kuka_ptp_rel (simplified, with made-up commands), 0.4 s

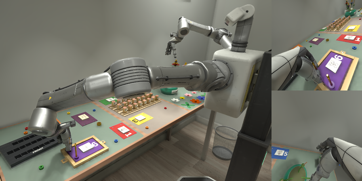R joints 85 77 -59 107 -109 95 -105, 602 -304 318, 1 0 -100, 87 -49 1, 104, tips 9 -10 133, 25 112 135, 7 113 135, -11 113 131. L joints 39 98 -68 72 157 -56 -69, 457 662 44, -12 -23 -97, -86 51 -2, 1, tips 18 -39 123, 19 -65 124, 7 -48 74, -11 -44 66. Torso joints 674. Base. Camera -182 966 569, 62 -69 -36, -73 -68 5

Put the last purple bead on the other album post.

L: PTP_REL {A1 -1.38, A2 -1.65, A3 0.22, A4 -1.22, A5 0.34, A6 0.73, A7 -1.38}
L: GRIP(0.0)
